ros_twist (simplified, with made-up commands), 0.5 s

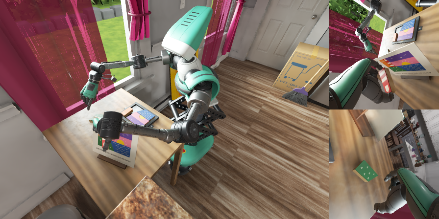R 709 43 888, 31 -12 -94, 33 94 -2, 47, tips 15 4 125, 15 89 126, 7 44 74, -10 40 66, -21 39 59. L 588 429 1023, 39 2 -92, 1 100 3, 45, tips 15 -7 125, 15 -91 126, 6 -45 63, -10 -43 56, -22 -42 51. Base. Camera 463 811 1532, -19 -69 -70, -97 24 3

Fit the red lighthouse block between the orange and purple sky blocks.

right_twist: {linear: {x: 0.000, y: 0.000, z: 0.000}, angular: {x: 0.00, y: 0.00, z: 0.00}}
right_gripper: {position: 0.047}
right_thumb: {thumb_x: 0.000, thumb_y: 0.000, thumb_z: 0.000}
right_index: {index_x: 0.000, index_y: 0.000, index_z: 0.000}
right_middle: {middle_x: 0.000, middle_y: 0.000, middle_z: 0.000}
right_ring: {ring_x: 0.000, ring_y: 0.000, ring_z: 0.000}
right_little: {little_x: 0.000, little_y: 0.000, little_z: 0.000}
left_twist: {linear: {x: -0.087, y: -0.210, z: 0.058}, angular: {x: 0.00, y: 0.00, z: -0.47}}
left_gripper: {position: 0.030}
left_thumb: {thumb_x: 0.000, thumb_y: 0.000, thumb_z: 0.000}
left_index: {index_x: 0.000, index_y: 0.000, index_z: 0.000}
left_middle: {middle_x: 0.000, middle_y: 0.000, middle_z: 0.000}
left_ring: {ring_x: 0.000, ring_y: 0.000, ring_z: 0.000}
left_little: {little_x: 0.000, little_y: 0.000, little_z: 0.000}
cmd_vel: {linear: {x: 0.000, y: 0.000}, angular: {z: 0.000}}
